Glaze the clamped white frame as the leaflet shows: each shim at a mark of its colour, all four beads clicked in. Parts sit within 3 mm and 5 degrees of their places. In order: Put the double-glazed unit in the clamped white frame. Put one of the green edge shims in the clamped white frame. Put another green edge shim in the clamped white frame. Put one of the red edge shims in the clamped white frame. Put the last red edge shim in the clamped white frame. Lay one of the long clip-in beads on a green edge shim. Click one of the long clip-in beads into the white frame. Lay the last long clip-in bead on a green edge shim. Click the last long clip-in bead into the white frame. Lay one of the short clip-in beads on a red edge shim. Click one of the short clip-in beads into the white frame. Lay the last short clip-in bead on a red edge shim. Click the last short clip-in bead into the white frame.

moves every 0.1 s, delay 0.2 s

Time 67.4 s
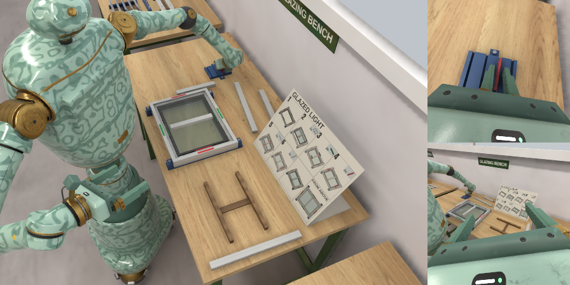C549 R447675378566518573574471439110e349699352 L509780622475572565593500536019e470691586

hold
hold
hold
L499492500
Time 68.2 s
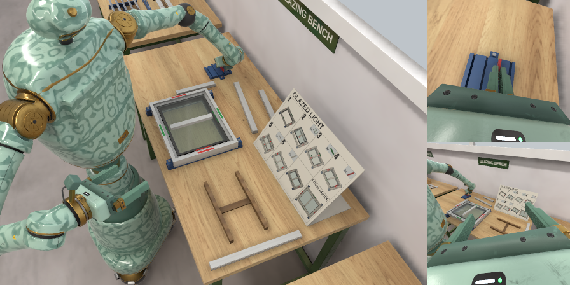C549 R447675378566518573574471439110e349699352 L509773622475572564593500536005e468686590

L500472501
L500485501
L500494500
hold
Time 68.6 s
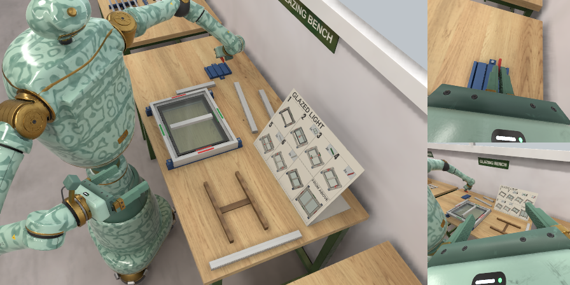C549 R447675378566518573574471439110e349699352 L509761622475572564593500536005e463681595

hold
hold
B499500506
B498499516
B496498528
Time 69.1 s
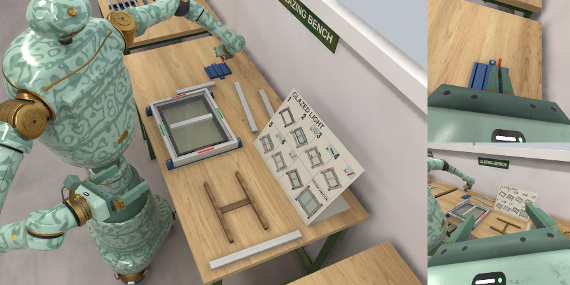C549 R447675378566518573574471439110e349699352 L509761622474572564593500536005e463681595

B495498539
B494498549
B492497558
B491496567
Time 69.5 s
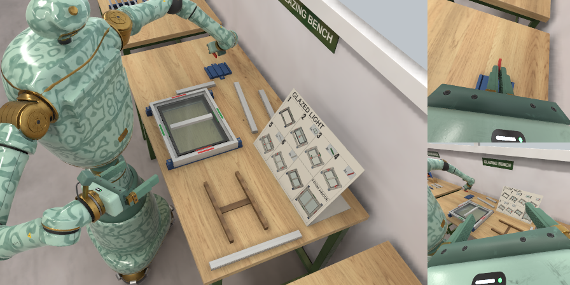C549 R455675384559518579579471446110e362699350 L493761633469572562589500545005e448681603

B491496572
B490496577
B490496579
B489496580
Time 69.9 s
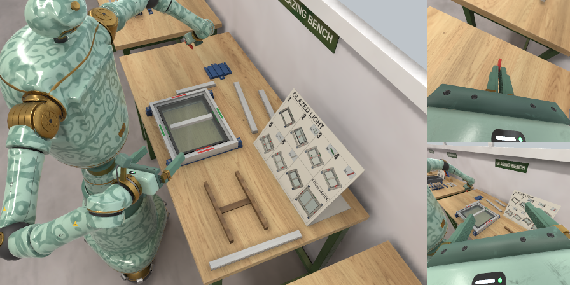C549 R469675401542518589589471463110e385699348 L457761652457572554579500562005e417681615

B489496579
B490496577
B491496571
B492496564
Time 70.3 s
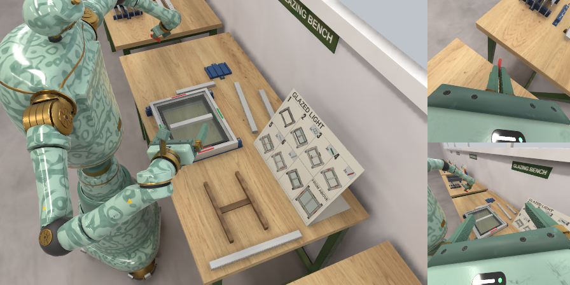C549 R481675424520518596595471485110e412699353 L410761665445572543562500578005e380681619

B493497556
B494498547
B495498536
L500500500 B496499525
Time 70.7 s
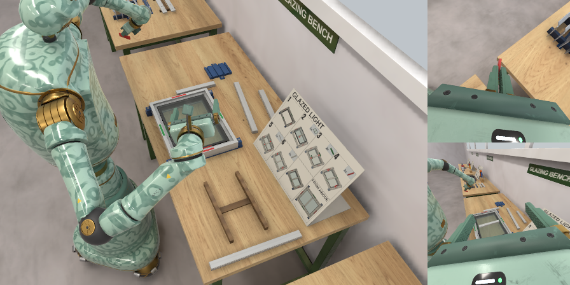C549 R486675443503518598596471503110e430699360 L373761668439572532547500588005e354681617

B498500513
hold
hold
hold
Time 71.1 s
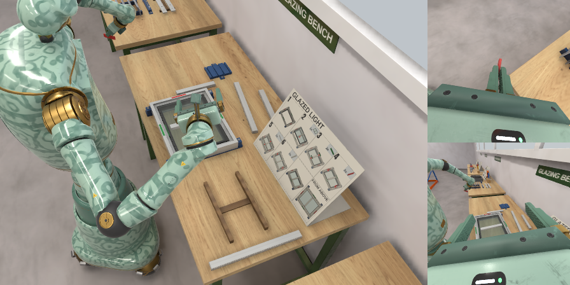C549 R487675449497518598595471509110e435699363 L360761667437572528541500591005e347681616

hold
L501500498500501500500
L508500492500505500500
L516500484500511500500
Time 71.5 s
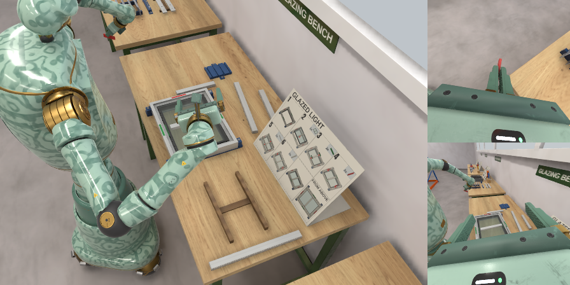C549 R487675449497518598595471508110e434699363 L361761667437572528541500591005e347681616

L527499473500519500500
L536500465499524500500
L540500461499526500500
L541501459499527500500
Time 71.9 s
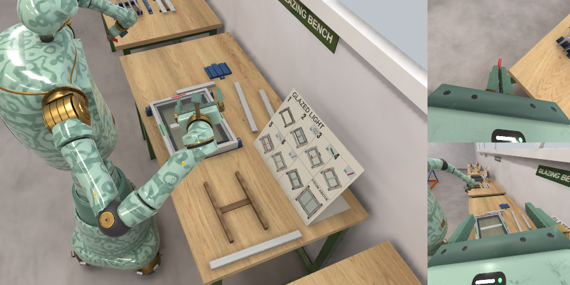C549 R487675449497518598595471508110e434699363 L369761658444572541559500581005e344679616

L541501459500527500500
L541501460500527500500
L542500459499527500500
L542500459499527500500
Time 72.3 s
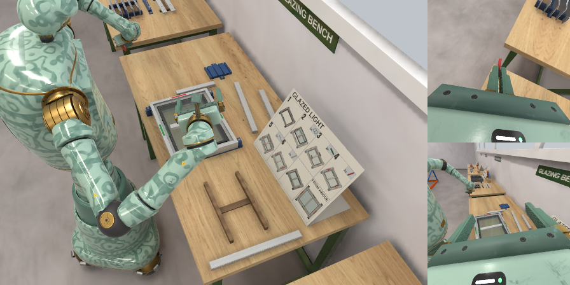C549 R487675449497518598595471508110e434699363 L386761641464572560586500551005e347681616

L543501457500527500500e523508501
L542501457500527499500e525508500
L542500457499527499500e526509498
L542500457499527500500
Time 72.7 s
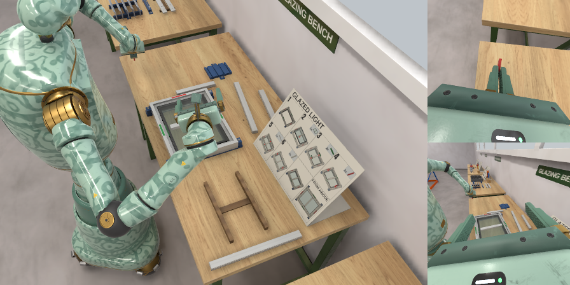C549 R487675449497518598595471508110e434699363 L404761622490572569599500513005e357685616

L542500456500527500500
L542501455500527500500
L542501454499528500500
L542500454499528500500
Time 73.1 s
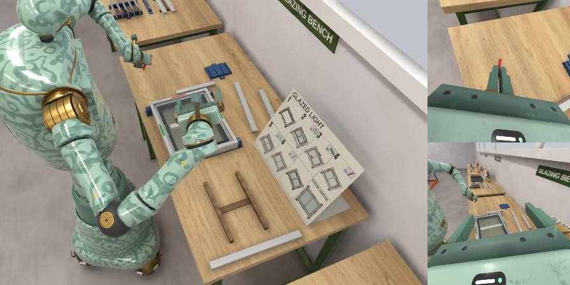C549 R487675449497518598595471508110e434699362 L421761603518572567597501474005e369690613

L542500454499527499500e530505491
L541500453499527499500e531502490
L541500453499528500500
L541500453499528500500
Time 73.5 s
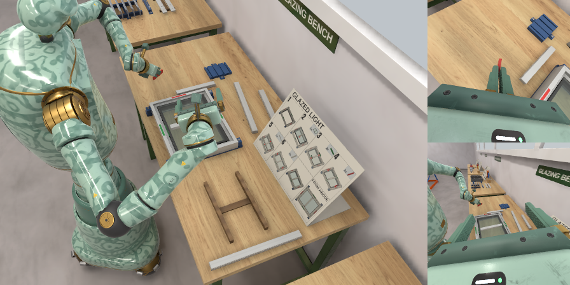C549 R487675449497518598595471508110e434699362 L439761584543572555579500438005e382693609

L539502454499527499500
L535504458499525499500
L523511472499517500500
L511518487499508500500
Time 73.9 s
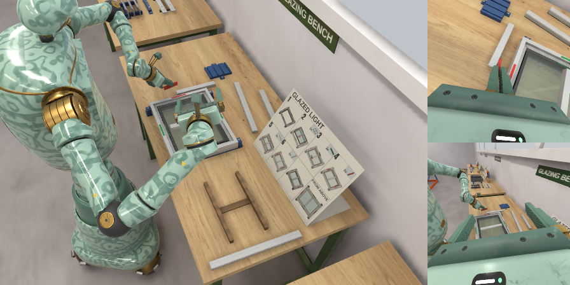C549 R487675449497518598595471508110e434699363 L455762563560572534549500413005e393694603

L502514497
hold
hold
hold
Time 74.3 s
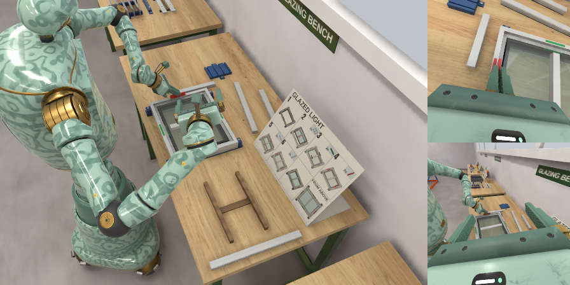C549 R487675449497518598595471508110e434699363 L460767558564572527539500408005e395696601

hold
hold
hold
L500500501
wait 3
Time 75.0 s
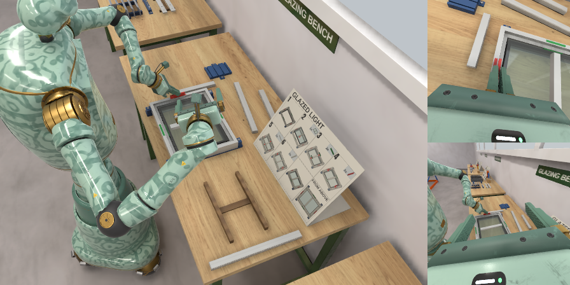C549 R487675449497518598595471508110e434699363 L460767558564572527539500408005e395696601

L504500497501501500500
L508501494501502499500e510499495
L507503494e509500495
L504505497
L501504499500501500500
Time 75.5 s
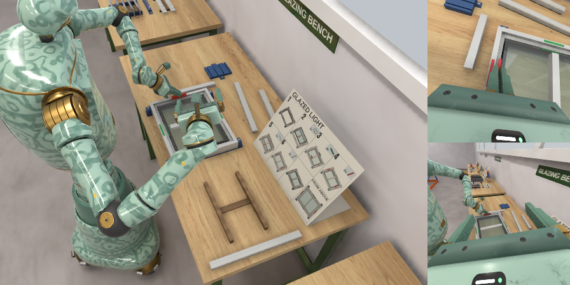C549 R487675449497518598595471508110e434700363 L462768556565571526537500407005e398696600

hold
hold
hold
hold
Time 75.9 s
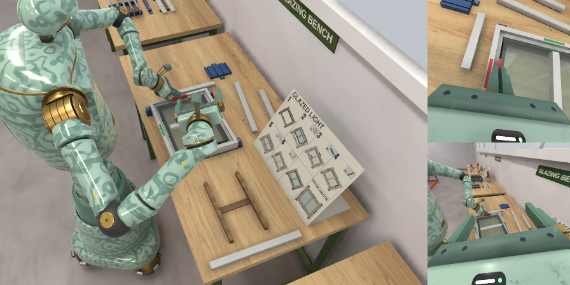C549 R487675449497518598595471508110e434699363 L462769556565571526537500407005e398697599

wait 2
L500500499
L500502498
L500503499
L499504500
L499505500
L499505500
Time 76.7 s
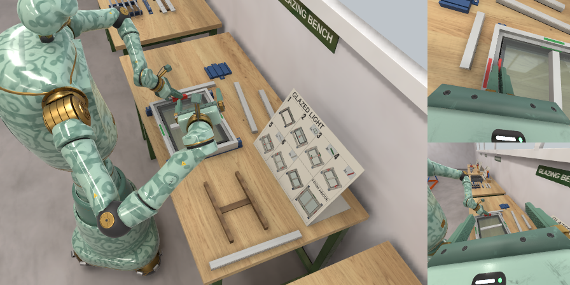C549 R487675449497518598595471508110e434699363 L463770556565571526537500407005e398697599

L500505500
L499505500
L499505500
hold
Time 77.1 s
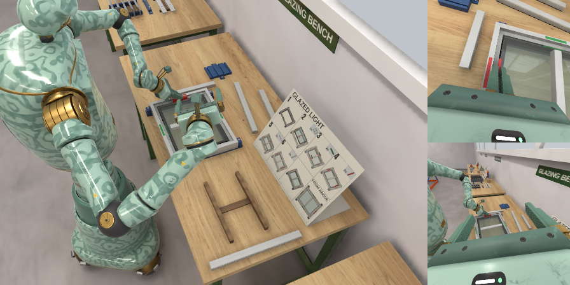C549 R487675449497518598595471508110e434699362 L462772556565571526537500407005e398699598

hold
hold
hold
L500500500500499500510
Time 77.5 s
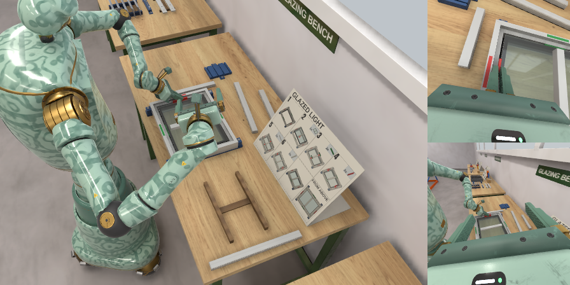C549 R487675449497518598595471508110e434699363 L462772556565571526537500407005e398699598

L500500500500499500505
hold
hold
hold
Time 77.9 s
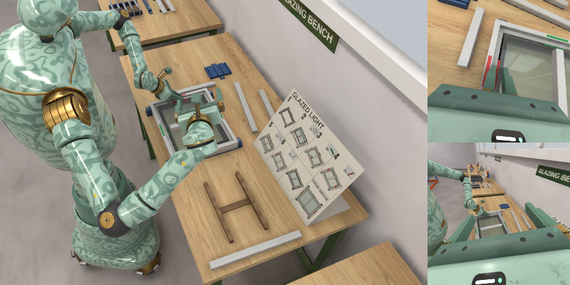C549 R487675449497518598595471508110e434699363 L463773556565571526537500407009e398699598

hold
hold
hold
hold
R505508494499504501460 L500492500
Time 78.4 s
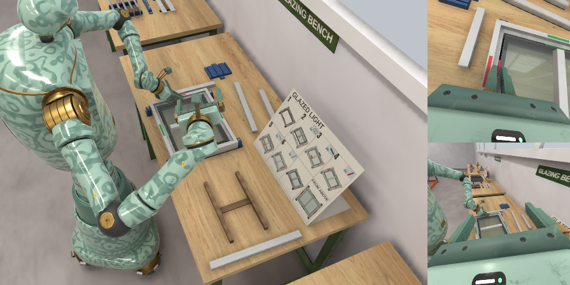C549 R487675449497518598595471508110e434699363 L462773556565571526537500407009e398699598

R512517487497508501460 L500483500
R519527480495513502460 L498474502
R525535474494517503478 L494469507500499499540
R528540471494520505500 L483473522501497498540
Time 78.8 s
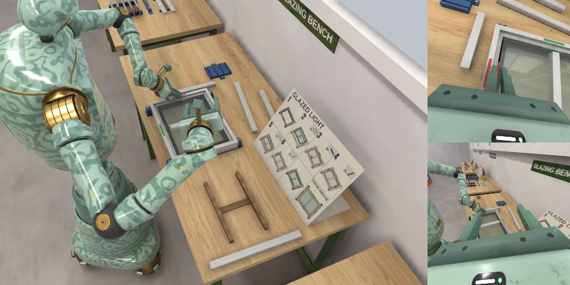C549 R492682444507522597596473499069e430701361 L462766556565571526537500407009e398696600

R528541470494520505500 L471481536501494498540
R527540470493520505500 L465486544502493497538e456485524
R528540469494520506500 L464487546502492497500
R529541468494520506500 L465488545502492497500
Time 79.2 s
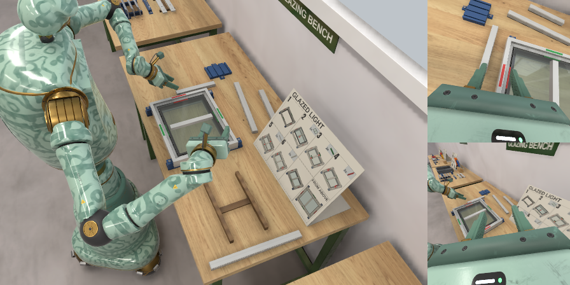C549 R503699431532531589594479474055e421705359 L452757569565569532543500410080e384689609

R529542467495520506500 L464488545502493497500
R528541467495519507500 L464487545502493497500
R527541467496519507500 L464487545502492497500
R527541467496520507500 L464488546502492498500
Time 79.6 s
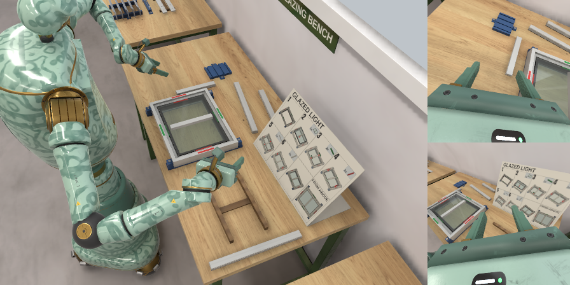C549 R515717417551541575585485450055e418707359 L437752588565565540553500415080e360683616

R527541467496520507500 L464488545502493498500
R527540467497519508500 L464488544503493498500
R526540466498519508500e510507508 L464488544503493497500
R526540466498520508500e511510510 L464488544503493497500e449488481
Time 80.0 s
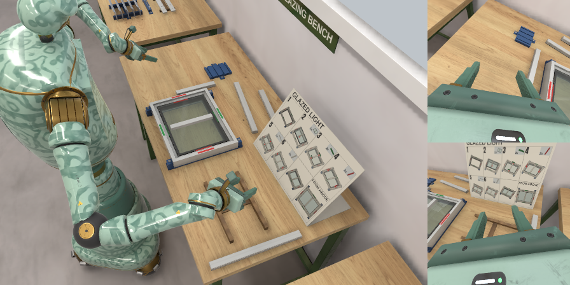C549 R526734403565551557570491429055e419708360 L422747608562562549562500421080e335676614

R526541466498520508500 L465487543502493498500e453490478
R525540467499519508500 L473490534502494498500
R524538468500518507500 L481493524501496499500
R520531475500515506500 L490496512501498500500
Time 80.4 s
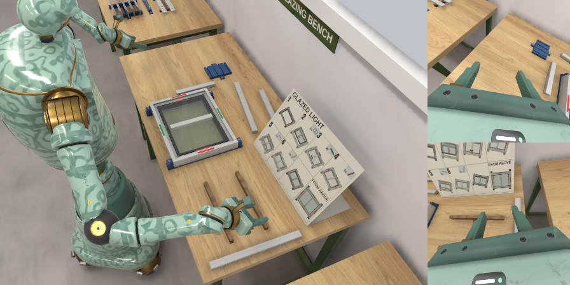C549 R536751389571560538549497413055e425712365 L409742625559558556569500428080e316672606

R513521483500510504500 L497498504
R507510491500506502500
R502503497
hold
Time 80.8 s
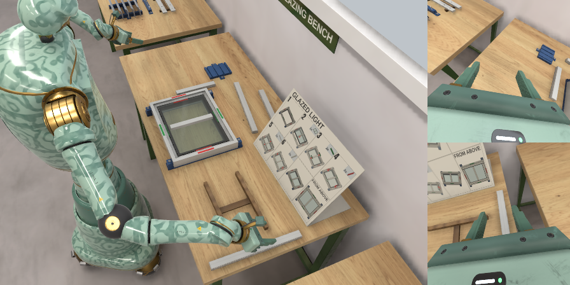C549 R542762381572564527535501406055e431715369 L407741628558557558570500429080e314671605

hold
hold
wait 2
R501499500
hold
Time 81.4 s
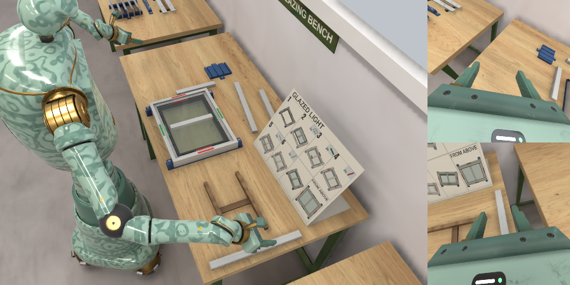C549 R542761381572564526534500406055e431715369 L406741628558557558570500429080e314671605

L500500499
hold
hold
R496506499
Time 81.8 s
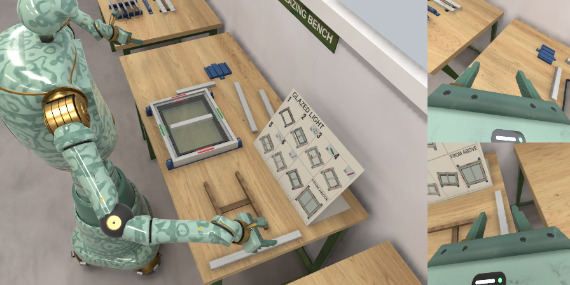C549 R542761381572564526534500406055e431715370 L407741628558557558570500429080e314671605

R493514499499500500489
R492524498
R493529498
R495526498
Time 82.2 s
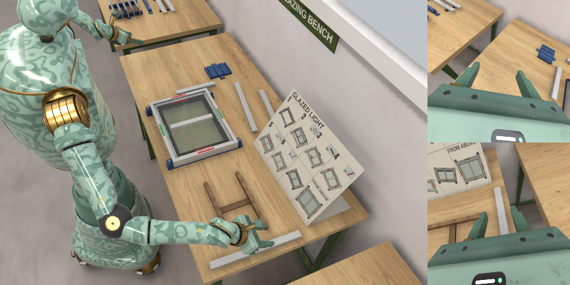C549 R540767380572564526534499406044e429717370 L406741628558557558570500429080e314671605

R498519499
R499509500
hold
hold
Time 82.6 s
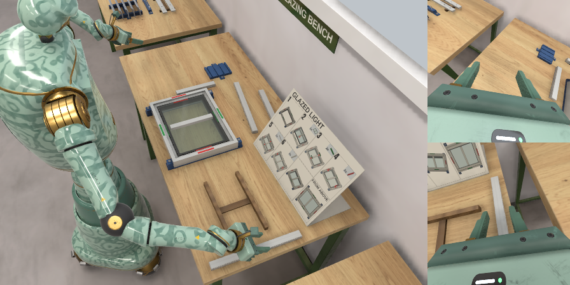C549 R538776380572564526534500406044e429720374 L407741628558557558570500429080e314671605

hold
hold
R501506499
R501512499501501501500
R500514500
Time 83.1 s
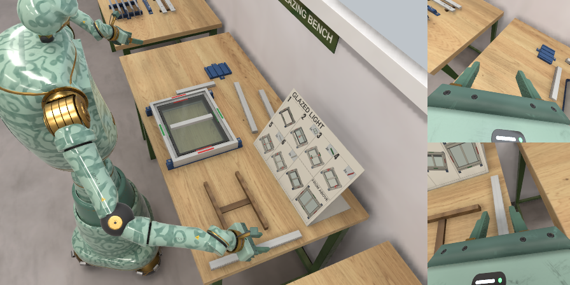C549 R538776380572564526534499406044e430721374 L406741628558557558570500429080e314671605

R500513500
R500508500
hold
hold
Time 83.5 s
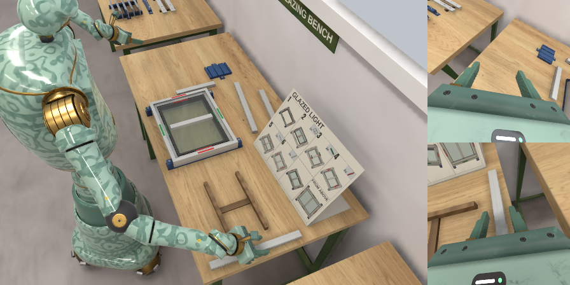C549 R539782380572565526534501406044e432722377 L407741628558557558570500429080e314671605

R499499500500500500460
R500499500500500500460
R500500499500500500461
hold
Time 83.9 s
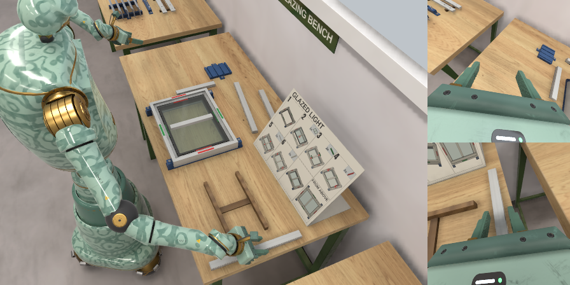C549 R539781380572565526533500406008e431722377 L406741628558557558570500429080e314671605

hold
hold
R500501501500500500540
R500501501500500500540
R499501500500500500538
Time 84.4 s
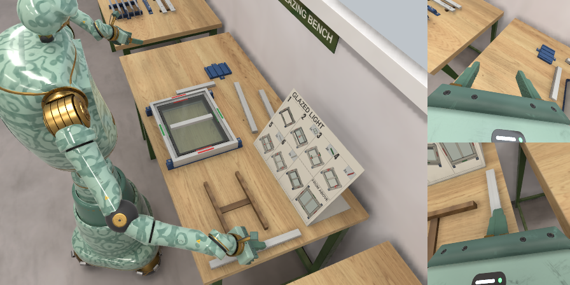C549 R539781380572564526533500406006e432722377 L406741628558557558570500429080e314671605

hold
R500499500
hold
R500496500
R500491500
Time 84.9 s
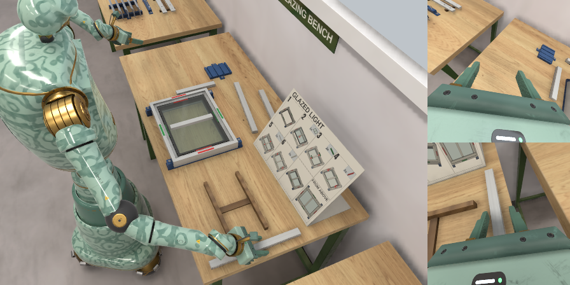C549 R538782380572564526533501406044e431723377 L407741628558557558570500429080e314671605

R499487501500500499511
R499486501
R500489500499499500500
hold
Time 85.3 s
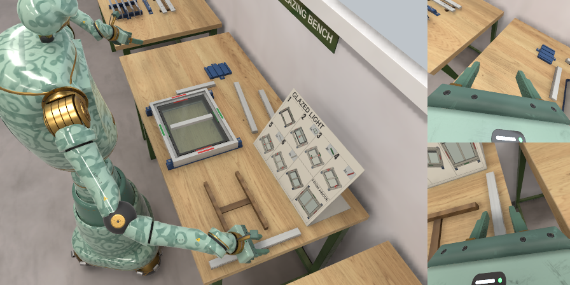C549 R538778380572564526533500406056e430721374 L407741628558557558570500429080e314671605

R500498500500500500500
hold
hold
hold
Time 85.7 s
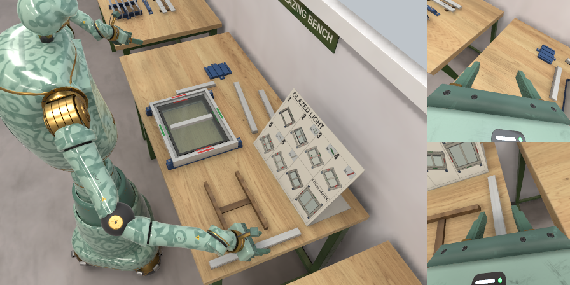C549 R538776380572564526534500406055e429720373 L407741628558557558570500429080e314671605

R506504504500499500489
R510509508
R509513508501499500500
R504514504
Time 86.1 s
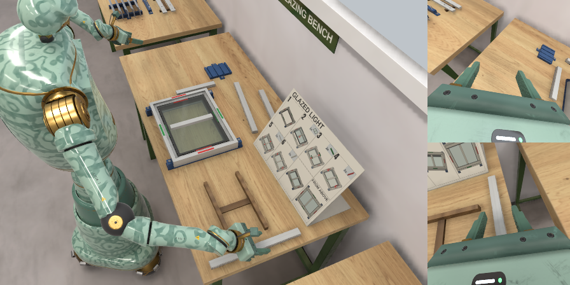C549 R540777381572564526535500406044e432721376 L406741628558557558570500429080e314671605

R501509501
hold
hold
hold
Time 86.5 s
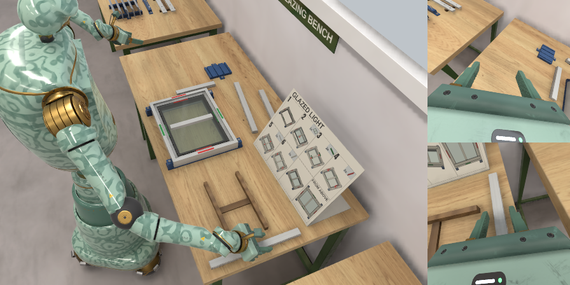C549 R542782383572564527535501406044e435722380 L407741628558557558570500429080e314671605

hold
R500500499500500500460
R500499500500500500460
R500499500500500500473
hold
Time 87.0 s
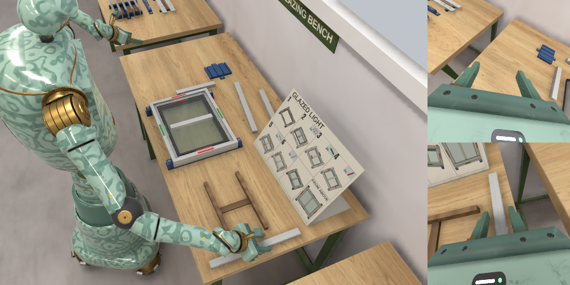C549 R542781383572564527535500406012e435722379 L406741628558557558570500429080e314671605

hold
hold
R500500500500500500540
R500500500500500500540
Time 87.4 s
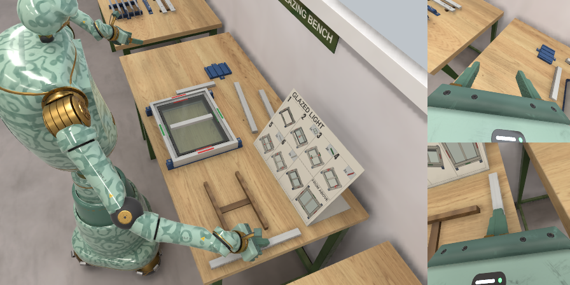C549 R542781383572564527535500406000e435722379 L407741628558557558570500429080e314671605

R499500500500500500532
hold
R499496499500500500511
R498489499499500500500e494498494
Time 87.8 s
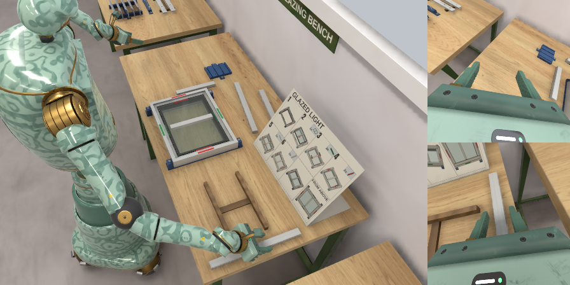C549 R541781383572564527535500406045e435722379 L407741628558557558570500429080e314671605

R495486496499501500500
R491488493
R491492493500501500500
hold
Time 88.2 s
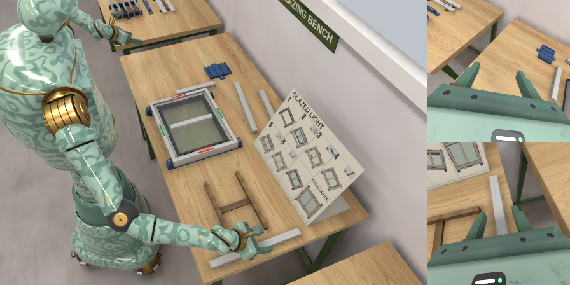C549 R539777381572564526534499406056e431721375 L407741628558557558570500429080e314671605

R499499499
hold
hold
hold
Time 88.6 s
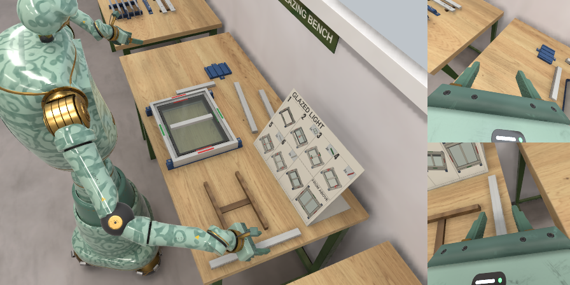C549 R538776380572564526534499406056e429721374 L407741628558557558570500429080e314671605

R505504504500499500489
R510509507500498500500
R509513507
R504513503
R501509501500500500500
